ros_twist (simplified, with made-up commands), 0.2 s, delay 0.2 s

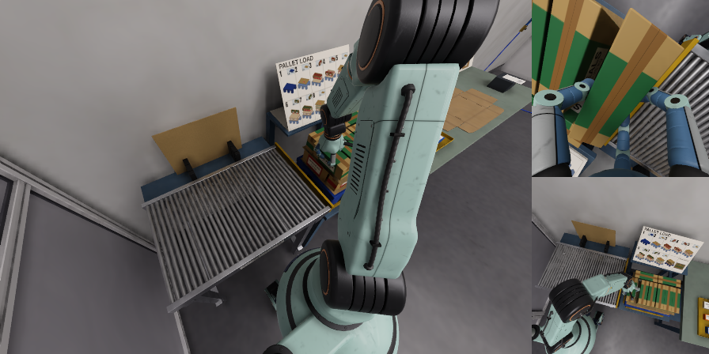R 335 -329 156, 0 -27 -96, -1 96 -27, 53, tips 0 -47 146, 21 19 144, -20 19 143. Base. Head -31 55. Camera 31 173 748, 49 -30 -82, -52 -85 0

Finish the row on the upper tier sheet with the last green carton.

twist: {linear: {x: 0.007, y: -0.012, z: -0.035}, angular: {x: -0.03, y: 0.02, z: -0.02}}
gripper: {position: 0.038}
thumb: {thumb_x: 0.000, thumb_y: 0.000, thumb_z: 0.000}
index: {index_x: 0.006, index_y: -0.002, index_z: 0.005}
middle: {middle_x: 0.000, middle_y: 0.000, middle_z: 0.000}
cmd_vel: {linear: {x: 0.000, y: 0.000}, angular: {z: 0.00}}
head: {pan: 0.00, tilt: 0.00}
